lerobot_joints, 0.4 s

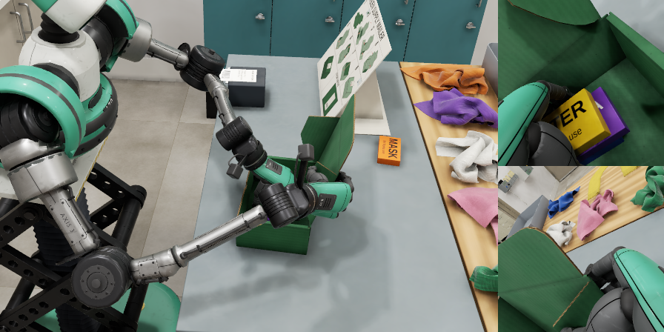R joints 38 29 -19 95 73 -53 56, 603 -76 985, 0 96 -28, 97 -7 -23, 33, tips 13 9 124, 21 56 125, 4 57 125, -12 56 122, -28 56 109. L joints 63 26 -77 105 24 -81 72, 497 -8 816, 1 -1 -100, -100 7 -1, 79, tips 14 0 124, 21 -94 126, 4 -94 124, -13 -96 122, -28 -96 107. Torso joints 234. Base. Camera 498 -1046 1719, -5 80 -60, 100 8 2
{"right_j1.pos": 37.7, "right_j2.pos": 28.9, "right_j3.pos": -19.2, "right_j4.pos": 95.0, "right_j5.pos": 73.1, "right_j6.pos": -53.4, "right_j7.pos": 56.2, "right_grip.pos": 34, "right_thumb_x.pos": 13.3, "right_thumb_y.pos": 8.7, "right_thumb_z.pos": 124.1, "right_index_x.pos": 21.2, "right_index_y.pos": 56.3, "right_index_z.pos": 125.2, "right_middle_x.pos": 4.1, "right_middle_y.pos": 56.8, "right_middle_z.pos": 125.4, "right_ring_x.pos": -12.2, "right_ring_y.pos": 55.5, "right_ring_z.pos": 122.0, "right_little_x.pos": -27.6, "right_little_y.pos": 56.5, "right_little_z.pos": 109.1, "left_j1.pos": 63.3, "left_j2.pos": 26.4, "left_j3.pos": -77.1, "left_j4.pos": 105.0, "left_j5.pos": 24.4, "left_j6.pos": -80.9, "left_j7.pos": 71.7, "left_grip.pos": 82, "left_thumb_x.pos": 14.3, "left_thumb_y.pos": 0.4, "left_thumb_z.pos": 124.2, "left_index_x.pos": 21.0, "left_index_y.pos": -93.6, "left_index_z.pos": 125.7, "left_middle_x.pos": 3.6, "left_middle_y.pos": -93.9, "left_middle_z.pos": 124.4, "left_ring_x.pos": -12.8, "left_ring_y.pos": -95.5, "left_ring_z.pos": 121.9, "left_little_x.pos": -27.6, "left_little_y.pos": -96.1, "left_little_z.pos": 106.5, "t1.pos": 234.3, "forward.pos": 0.0, "left.pos": 0.0, "turn_left.pos": 0.0}

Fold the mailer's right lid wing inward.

{"right_j1.pos": 38.1, "right_j2.pos": 28.0, "right_j3.pos": -19.1, "right_j4.pos": 94.0, "right_j5.pos": 73.3, "right_j6.pos": -52.8, "right_j7.pos": 56.1, "right_grip.pos": 9, "right_thumb_x.pos": 16.3, "right_thumb_y.pos": 36.6, "right_thumb_z.pos": 120.1, "right_index_x.pos": 20.2, "right_index_y.pos": 47.7, "right_index_z.pos": 121.7, "right_middle_x.pos": 4.1, "right_middle_y.pos": 50.1, "right_middle_z.pos": 123.1, "right_ring_x.pos": -12.3, "right_ring_y.pos": 50.1, "right_ring_z.pos": 120.8, "right_little_x.pos": -27.6, "right_little_y.pos": 53.5, "right_little_z.pos": 109.1, "left_j1.pos": 62.7, "left_j2.pos": 26.3, "left_j3.pos": -77.7, "left_j4.pos": 104.2, "left_j5.pos": 24.3, "left_j6.pos": -80.0, "left_j7.pos": 71.6, "left_grip.pos": 82, "left_thumb_x.pos": 15.3, "left_thumb_y.pos": -0.8, "left_thumb_z.pos": 124.5, "left_index_x.pos": 20.9, "left_index_y.pos": -93.9, "left_index_z.pos": 125.7, "left_middle_x.pos": 4.4, "left_middle_y.pos": -94.2, "left_middle_z.pos": 125.6, "left_ring_x.pos": -12.7, "left_ring_y.pos": -95.5, "left_ring_z.pos": 122.0, "left_little_x.pos": -27.4, "left_little_y.pos": -96.6, "left_little_z.pos": 106.0, "t1.pos": 233.8, "forward.pos": 0.0, "left.pos": 0.0, "turn_left.pos": 0.0}
